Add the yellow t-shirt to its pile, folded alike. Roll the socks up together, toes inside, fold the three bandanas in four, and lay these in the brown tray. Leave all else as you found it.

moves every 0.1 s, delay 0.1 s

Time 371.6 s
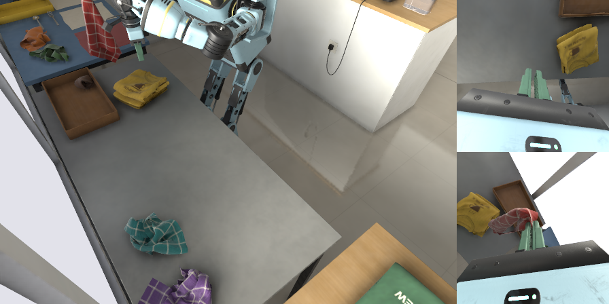C550 R347621566466574442420445476002e356617664 L418656492499600500465500594008e487634484

hold
hold
hold
hold
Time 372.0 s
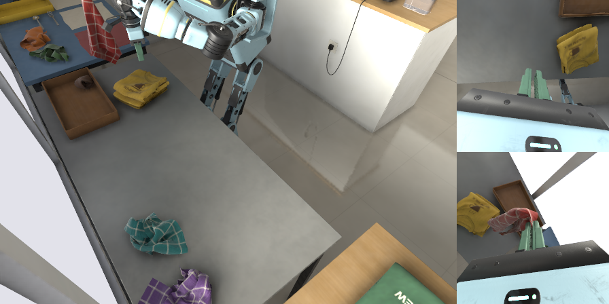C550 R347621566466574442420445476002e356618664 L418656492499600500465500594008e487634484

hold
hold
hold
hold
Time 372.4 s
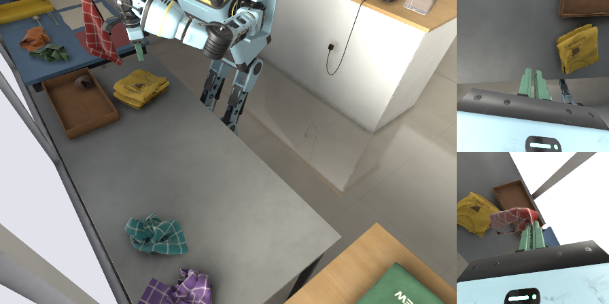C550 R347621566466574442420445476002e356618664 L418656492499600500465500594008e487634484

hold
hold
hold
hold
